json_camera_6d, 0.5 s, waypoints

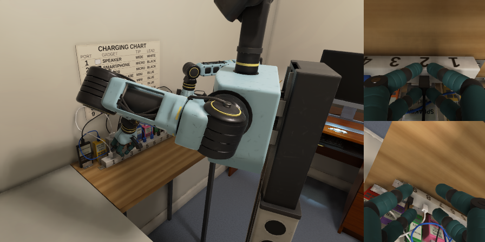R 12 -33 1112, -14 90 42, -11 41 -91, 27, tips 19 -22 131, 19 22 131, -19 19 131, -19 -18 131. L -254 124 954, -34 70 63, -67 29 -69, 5, tips 19 11 131, 19 -10 131, -19 -10 130, -19 10 131. Base. Camera 579, 5 -91 -42
{"right": {"position": [0.012, -0.033, 1.112], "rotation": [0.984, 0.174, -0.042, -0.112, 0.410, -0.905], "gripper": 0.027, "thumb": [0.019, -0.022, 0.131], "index": [0.019, 0.022, 0.131], "middle": [-0.019, 0.019, 0.131], "ring": [-0.019, -0.018, 0.131]}, "left": {"position": [-0.254, 0.124, 0.954], "rotation": [0.662, 0.656, -0.364, -0.667, 0.293, -0.685], "gripper": 0.005, "thumb": [0.019, 0.011, 0.131], "index": [0.019, -0.010, 0.131], "middle": [-0.019, -0.010, 0.130], "ring": [-0.019, 0.010, 0.131]}, "base": [0.000, 0.000, 0.000]}

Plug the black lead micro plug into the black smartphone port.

{"right": {"position": [0.011, -0.033, 1.113], "rotation": [0.984, 0.173, -0.043, -0.112, 0.409, -0.906], "gripper": 0.027, "thumb": [0.019, -0.022, 0.131], "index": [0.019, 0.022, 0.131], "middle": [-0.019, 0.018, 0.131], "ring": [-0.019, -0.018, 0.131]}, "left": {"position": [-0.256, 0.123, 0.952], "rotation": [0.665, 0.649, -0.371, -0.667, 0.291, -0.686], "gripper": 0.005, "thumb": [0.019, 0.011, 0.131], "index": [0.019, -0.010, 0.130], "middle": [-0.019, -0.011, 0.131], "ring": [-0.019, 0.010, 0.131]}, "base": [0.000, 0.000, 0.000]}
